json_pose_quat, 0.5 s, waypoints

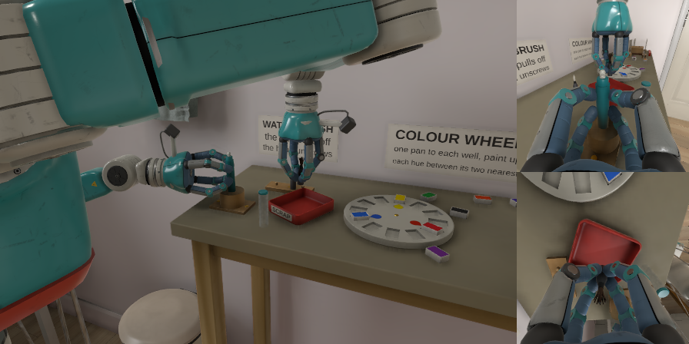R 511 -266 936, -1 -1 -100, -75 66 0, 7, tips 0 -11 123, 9 0 122, 0 9 122, -11 0 122. L 456 -130 934, 50 -87 -1, -61 -36 71, 20, tips 0 16 122, 17 0 122, 0 -17 122, -17 0 122. Base. Camera -84 -558 1187, 78 51 -35, 54 -84 -3
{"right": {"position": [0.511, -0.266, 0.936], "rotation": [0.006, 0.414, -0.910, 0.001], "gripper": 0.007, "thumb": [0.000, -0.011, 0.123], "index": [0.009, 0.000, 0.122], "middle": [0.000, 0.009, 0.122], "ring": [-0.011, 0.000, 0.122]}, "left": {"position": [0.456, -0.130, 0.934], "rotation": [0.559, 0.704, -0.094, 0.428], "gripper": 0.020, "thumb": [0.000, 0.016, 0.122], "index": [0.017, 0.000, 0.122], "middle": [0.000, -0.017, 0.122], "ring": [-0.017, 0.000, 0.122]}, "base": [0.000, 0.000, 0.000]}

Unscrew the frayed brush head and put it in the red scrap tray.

{"right": {"position": [0.511, -0.267, 0.919], "rotation": [0.003, 0.353, -0.935, -0.001], "gripper": 0.000, "thumb": [0.000, 0.005, 0.112], "index": [-0.013, -0.004, 0.107], "middle": [-0.002, -0.012, 0.108], "ring": [0.012, -0.004, 0.106]}, "left": {"gripper": 0.005, "thumb": [0.001, -0.003, 0.111], "index": [-0.009, 0.005, 0.106], "middle": [0.007, 0.005, 0.109], "ring": [0.003, 0.005, 0.110]}}
